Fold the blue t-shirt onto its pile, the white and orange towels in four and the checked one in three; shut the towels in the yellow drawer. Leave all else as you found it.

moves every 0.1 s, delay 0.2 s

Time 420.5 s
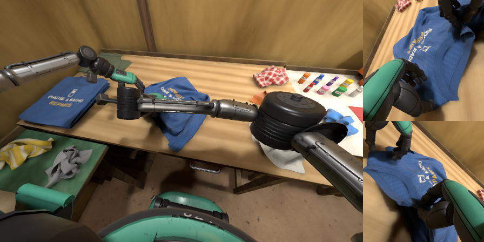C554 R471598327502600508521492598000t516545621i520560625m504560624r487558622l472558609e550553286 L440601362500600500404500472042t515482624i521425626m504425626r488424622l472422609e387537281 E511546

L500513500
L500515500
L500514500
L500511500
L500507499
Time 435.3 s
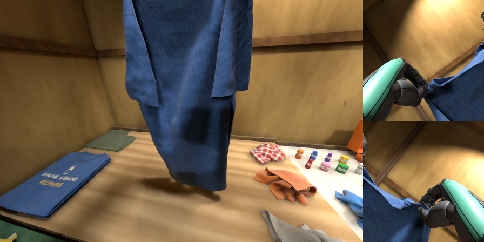C523 R522450335486562577489422561000t517546621i520561626m503560625r487555621l472556609e586502262 L472450346535562570472578444000t515451620i517444625m503443626r487451621l472449609e400506278 E511515

hold
hold
hold
hold
hold
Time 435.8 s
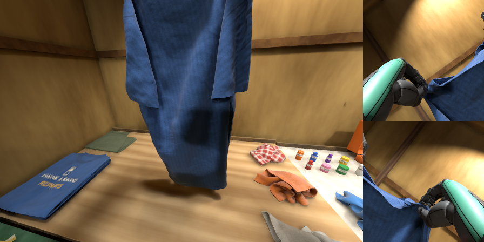C523 R522450335486562577489422561000t517546621i520561626m503560625r487555621l472556609e586502262 L472450346535562570472578444000t515451620i517444625m503443626r487451621l472449609e400506278 E511514

hold
hold
hold
hold
hold
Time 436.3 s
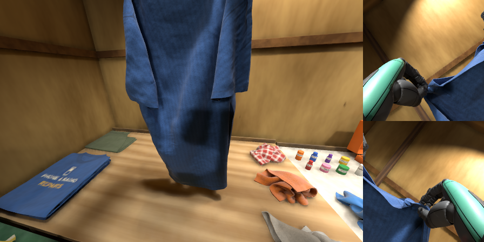C523 R522450335486562577489422561000t517546621i520561626m503560625r487555621l472556609e586502262 L472450346535562570472578444000t515451620i517444625m503443626r487451621l472449609e400506278 E511514

hold
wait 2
B497500501
B489500504
B477499509
B465498515
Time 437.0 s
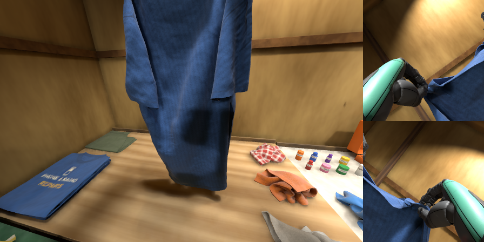C523 R522450335486563577489422562000t517546621i520561626m503560625r487555621l472556609e586502262 L472450346535562570472578444000t515451620i517444625m503443626r487451621l472449609e400506277 E511514

B454497519
B446497522
B440497524
B437496526
B435496527
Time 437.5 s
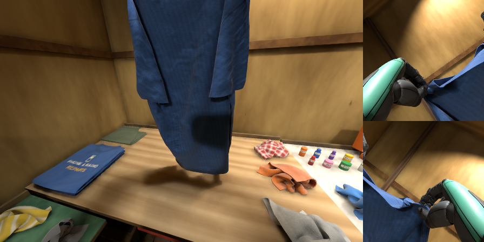C523 R522450335486563577489422562000t517546621i520561626m503560625r487555621l472556609e586502262 L472450346535562570472578444000t515451620i517444625m503443626r487451621l472449609e400506277 E511514

B436496526
B439496525
B445497522
B453498519
B463498515
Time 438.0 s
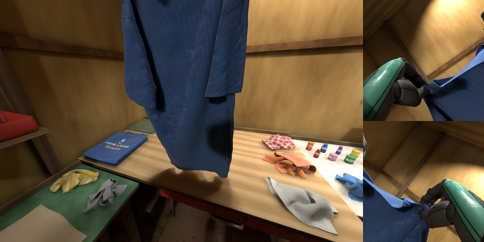C523 R522450335486562577489422561000t517546621i520561626m503560625r487555621l472556609e586502263 L472450346535562570472578444000t515451620i517444625m503443626r487451621l472449609e400506278 E511514

B474498511
B486499506
hold
R501501505500499500500
hold
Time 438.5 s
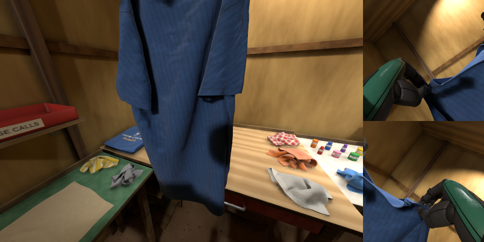C522 R522450335486562577489422561000t517546621i520561626m503560625r487555621l472556609e586502263 L472450345535562570472578445000t515451620i517444625m503443626r487451621l472449609e400507279 E511514

hold
hold
hold
hold
hold
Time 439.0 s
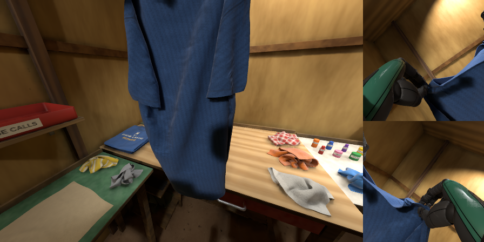C523 R522450335485562577488422561000t517546621i520561626m503560625r487555621l472556609e586502262 L472450346535562570472578444000t515451620i517444625m503443626r487451621l472449609e400506277 E511514

hold
hold
hold
E495508
E482531
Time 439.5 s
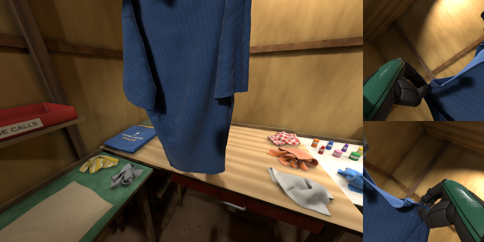C523 R522450335485562577488422561000t517546621i520561626m503560625r487555621l472556609e586502262 L472450346535562570472578444000t515451620i517444625m503443626r487451621l472449609e400506277 E511514

E466559
E457576
E460570
E474546
hold
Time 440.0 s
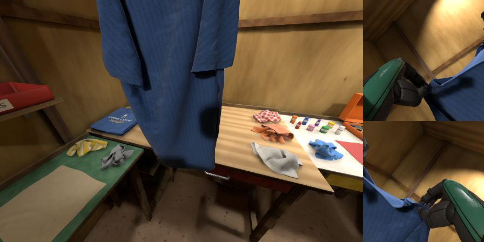C534 R510446337477562575482422559000t517546621i520561626m503560625r487555621l472556609e582498272 L459446342527562573478578441000t515451620i517444625m503443626r487451621l472449609e395502267 E505525

hold
hold
hold
hold
hold
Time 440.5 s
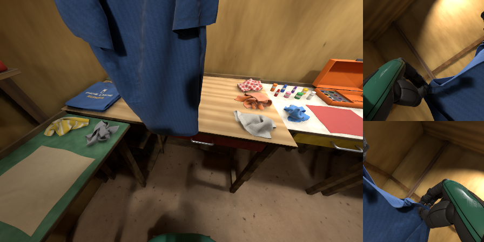C543 R500442339470562572476422558000t517546621i520561626m503560625r487555621l472556609e577495280 L449442339520562576484578440000t515451620i517444625m503443626r487451621l472449609e392498258 E500534

hold
hold
hold
hold
hold
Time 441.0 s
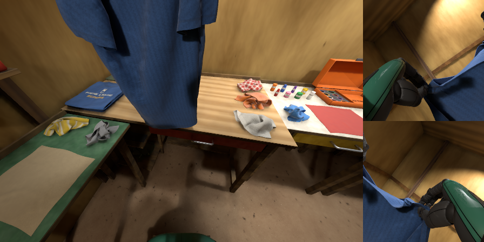C543 R500442339470562572476422558000t517546621i520561626m503560625r487555621l472556609e577495280 L449442339520562576484578440000t515451620i517444625m503443626r487451621l472449609e392498258 E500534

hold
hold
hold
hold
hold
